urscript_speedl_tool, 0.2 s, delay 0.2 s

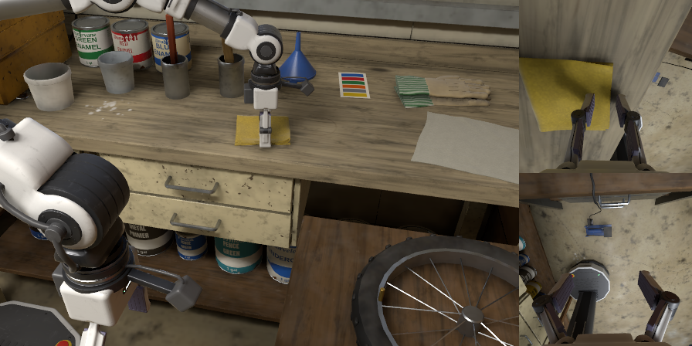R -162 500 340, 0 100 0, -22 0 -98, 96. L 13 600 960, 0 100 -3, 2 -3 -100, 35. Camera 619, 0 59 81, 100 0 0

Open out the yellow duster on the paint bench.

speedl(in_tool([0.000, 0.000, 0.000, 0.00, 0.00, 0.00]), a=5) # right
rq_move(0) # right
speedl(in_tool([0.001, -0.021, -0.001, 0.00, 0.00, 0.00]), a=5) # left
rq_move(215) # left
